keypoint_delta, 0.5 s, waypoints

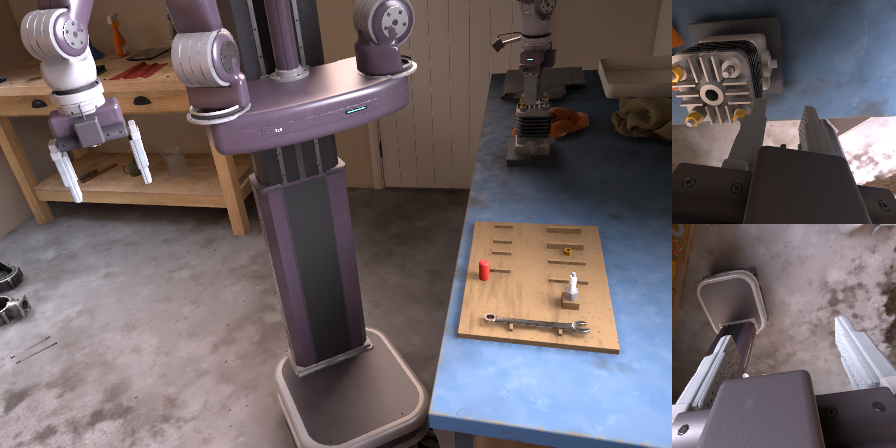R -394 341 763, 0 100 0, -93 0 -37, 94. L 433 504 1352, 0 100 1, -51 0 -86, 34. Base. Camera 706, -7 51 86, 99 13 0

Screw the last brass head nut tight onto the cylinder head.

R500500500500500500500500500 L490540361533500491467500505 B500500500
